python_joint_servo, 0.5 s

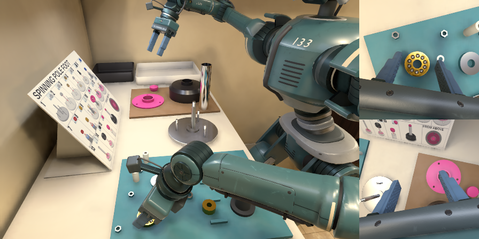R joints 133 71 -114 112 -79 71 15, 476 -300 266, 46 21 -86, 42 -91 0, 71. L joints 76 60 -88 102 -107 51 15, 540 249 39, 44 -26 -86, -51 -86 0, 62. Torso joints 357. Base. Camera 517 580 477, -14 -85 -52, -99 16 0
right.servo_j([2.313, 1.243, -1.992, 1.951, -1.384, 1.242, 0.259])
right.gripper.move(0.071)
left.servo_j([1.319, 1.045, -1.541, 1.772, -1.866, 0.896, 0.257])
left.gripper.move(0.062)
torso.move(0.357)
base.move(0.000, 0.000, 0.000)

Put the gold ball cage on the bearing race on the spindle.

right.servo_j([2.314, 1.243, -1.991, 1.950, -1.383, 1.243, 0.258])
left.servo_j([1.302, 1.042, -1.555, 1.763, -1.882, 0.868, 0.260])
